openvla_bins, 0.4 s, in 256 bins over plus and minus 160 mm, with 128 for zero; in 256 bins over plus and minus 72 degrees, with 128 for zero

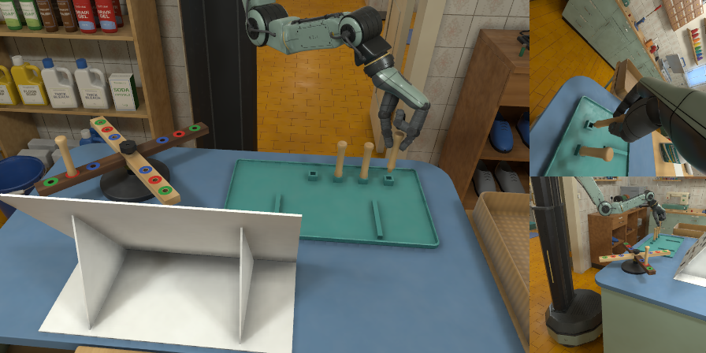R 296 -77 937, -11 93 35, 94 21 -27, 2, tips 20 41 149, 21 71 150, 8 53 80, -13 49 71. Camera 1480, 0 -79 -61

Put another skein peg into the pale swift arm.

91 74 95 128 134 132 0 128 128 128 128 128 128 128 129 126 128 128 127
